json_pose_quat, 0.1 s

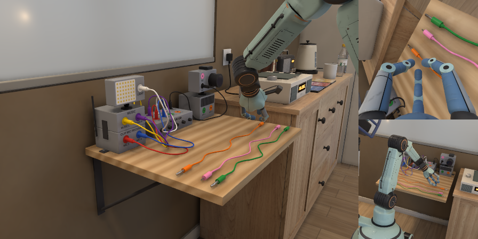R 423 -253 56, 6 -68 -73, -4 73 -69, 18, tips 0 -17 147, 15 8 147, -15 9 147. Base. Camera 17 776 348, 58 -77 -28, -80 -60 0
{"arm": {"position": [0.423, -0.253, 0.056], "rotation": [0.022, -0.032, 0.929, -0.369], "gripper": 0.018, "thumb": [0.000, -0.017, 0.147], "index": [0.015, 0.008, 0.147], "middle": [-0.015, 0.009, 0.147]}, "base": [0.000, 0.000, 0.000]}

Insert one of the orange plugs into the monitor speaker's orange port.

{"arm": {"position": [0.423, -0.257, 0.052], "rotation": [0.015, -0.030, 0.928, -0.372], "gripper": 0.017, "index": [0.015, 0.009, 0.148]}}
